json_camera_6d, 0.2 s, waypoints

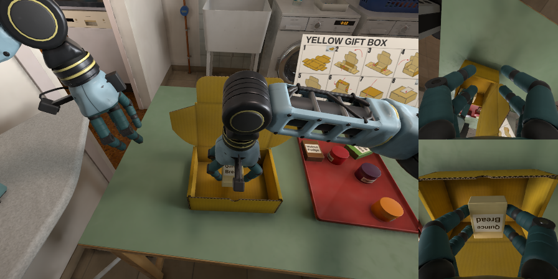R 55 72 455, 2 56 83, -100 -4 4, 45, tips 19 -31 131, 19 30 131, -19 31 131, -19 -30 131. L -170 -13 408, 26 66 71, -30 -64 71, 35, tips 19 26 131, 19 -25 131, -19 -25 131, -19 25 131. Base. Head 2 47. Camera 491, 0 -68 -73
{"right": {"position": [0.055, 0.072, 0.455], "rotation": [-0.056, 0.829, -0.556, -0.998, -0.038, 0.044], "gripper": 0.045, "thumb": [0.019, -0.031, 0.131], "index": [0.019, 0.030, 0.131], "middle": [-0.019, 0.031, 0.131], "ring": [-0.019, -0.030, 0.131]}, "left": {"position": [-0.170, -0.013, 0.408], "rotation": [-0.920, 0.391, -0.030, -0.296, -0.642, 0.707], "gripper": 0.035, "thumb": [0.019, 0.026, 0.131], "index": [0.019, -0.025, 0.131], "middle": [-0.019, -0.025, 0.131], "ring": [-0.019, 0.025, 0.131]}, "base": [0.000, 0.000, 0.000], "head": [0.038, 0.822]}

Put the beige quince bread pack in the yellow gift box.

{"right": {"position": [0.028, 0.102, 0.485], "rotation": [-0.039, 0.829, -0.558, -0.999, -0.031, 0.025], "gripper": 0.030, "thumb": [0.019, -0.022, 0.129], "index": [0.019, 0.014, 0.128], "middle": [-0.019, 0.015, 0.127], "ring": [-0.019, -0.014, 0.127]}, "left": {"position": [-0.170, -0.013, 0.408], "rotation": [-0.920, 0.392, -0.029, -0.296, -0.642, 0.707], "gripper": 0.035, "thumb": [0.019, 0.026, 0.131], "index": [0.019, -0.026, 0.131], "middle": [-0.019, -0.026, 0.131], "ring": [-0.019, 0.026, 0.131]}, "base": [0.000, 0.000, 0.000], "head": [0.038, 0.821]}
